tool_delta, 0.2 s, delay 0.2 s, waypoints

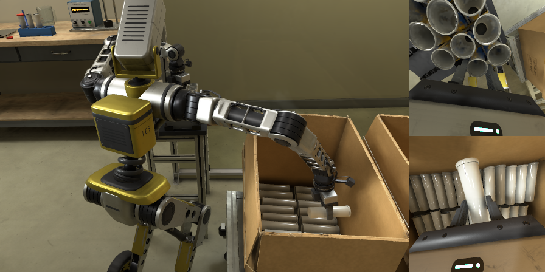R 413 884 903, 21 98 -1, 6 -2 -100, 41. L -135 614 1364, 1 100 0, 67 -1 -74, 41. Base. Camera 1483, -2 51 86, 100 4 0

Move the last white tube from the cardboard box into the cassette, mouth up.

R516462390525509449487 L500500504500500500506 B500500500
